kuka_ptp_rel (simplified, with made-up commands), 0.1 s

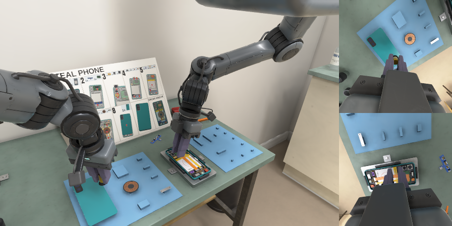R joints 29 26 -81 97 -53 -46 43, 256 -13 50, 0 23 -97, 100 -1 0, 17. L joints -9 66 -47 123 -31 -41 54, 226 255 101, 18 -18 -97, -71 -70 0, 14. Torso joints 617. Base. Camera -221 378 521, 71 -52 -47, -57 -82 4

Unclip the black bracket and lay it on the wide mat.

R: PTP_REL {A1 0.03, A2 0.94, A3 0.08, A4 -0.07, A5 0.93, A6 1.02, A7 -1.19}
L: GRIP(0.0)
